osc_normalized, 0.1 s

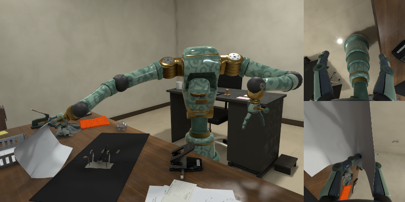R 325 -705 944, -10 -90 -42, -5 -42 91, 0, tips 0 5 94, 0 8 98. L 314 180 914, 0 0 -100, 34 -94 0, 83, tips 0 50 96, 0 -49 97. Camera 1182 -169 1241, -97 -8 -23, -7 100 -6

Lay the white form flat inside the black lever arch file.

[-0.013, -0.001, -0.038, 0.001, 0.000, -0.021, 1.00, 0.000, 0.000, 0.000, 0.000, 0.000, 0.000, 0.000, 0.000, 0.000, 0.000, 0.000, 0.000, -1.00, 0.000, 0.000, 0.000, 0.000, 0.000, 0.000]
